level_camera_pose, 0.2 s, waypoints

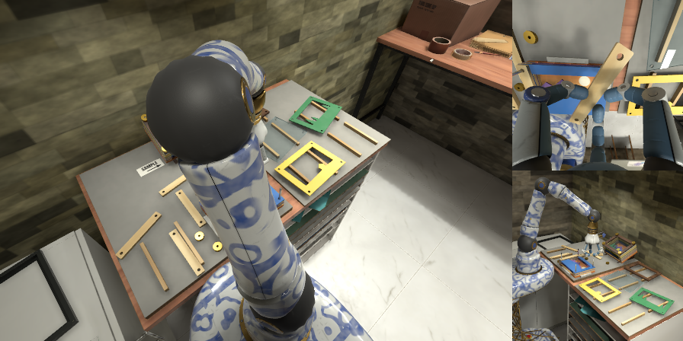R -18 533 483, -1 100 0, 98 1 20, 24, tips 0 -23 132, 15 10 131, -15 10 132. Base. Camera 663, 0 77 64, 100 0 0
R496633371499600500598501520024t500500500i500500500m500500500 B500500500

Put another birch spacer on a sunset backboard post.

R504633367500600499588500548009t500504497i501497499m500497500
